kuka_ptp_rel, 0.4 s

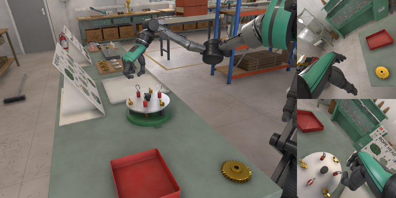R joints 4 56 38 93 63 -84 -15, 437 -585 155, 0 0 -100, 100 -4 0, 8, tips 18 31 106, 18 64 107, 6 43 74, -10 40 66, -22 39 60. L joints 105 29 -79 115 65 -97 82, 461 1 264, 0 0 -100, -100 0 0, 96, tips 15 12 123, 21 -106 124, 4 -106 125, -13 -107 122, -28 -104 102. Torso joints 235. Camera 891 87 468, -54 -71 -46, -77 63 -6

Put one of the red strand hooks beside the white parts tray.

R: PTP_REL {A1 -2.36, A2 -3.51, A3 0.11, A4 0.71, A5 -1.83, A6 2.66, A7 -1.48}
R: GRIP(7.8)
